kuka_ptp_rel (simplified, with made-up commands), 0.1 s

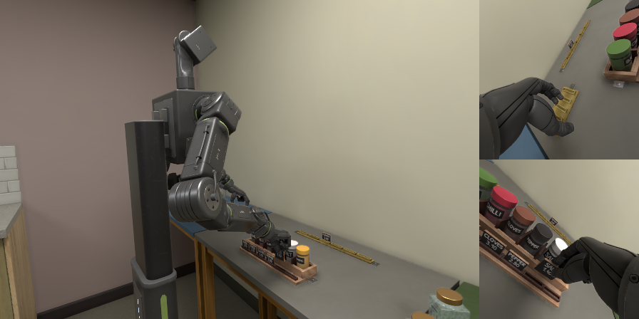R joints -45 32 -13 120 -30 -30 57, 274 -239 909, 22 0 -98, 98 0 22, 0, tips 12 35 104, 21 44 106, 5 46 105, -8 34 51, -15 29 52. L joints -16 25 -13 121 -156 61 172, 372 167 957, 0 0 -100, -87 50 0, 45, tips 13 -10 105, 20 -68 105, 6 -68 106, -9 -34 55, -18 -33 50. Torso joints 938. Base. Camera -328 -899 1341, 55 83 -11, 83 -56 -3

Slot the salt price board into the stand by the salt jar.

R: PTP_REL {A1 0.03, A2 -0.21, A3 0.04, A4 -0.33, A5 -0.16, A6 0.29, A7 0.01}
L: GRIP(45.2)
